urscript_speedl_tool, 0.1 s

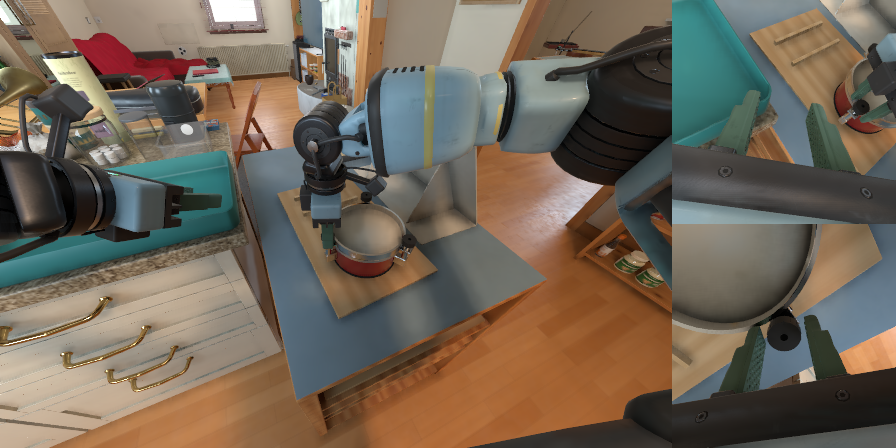R -17 337 321, 0 100 0, 3 0 -100, 37. L -206 205 272, 26 58 77, 95 0 -32, 43. Base. Head -8 44. Camera 454, 0 69 72, 100 0 0

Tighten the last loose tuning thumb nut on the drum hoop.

speedl(in_tool([0.000, 0.000, -0.005, 0.00, 0.00, -1.08]), a=5) # right
rq_move(169) # right
speedl(in_tool([0.000, 0.000, 0.000, 0.00, 0.00, 0.00]), a=5) # left
rq_move(155) # left
set_base([0.000, 0.000, 0.00])
set_head([0.00, 0.00])
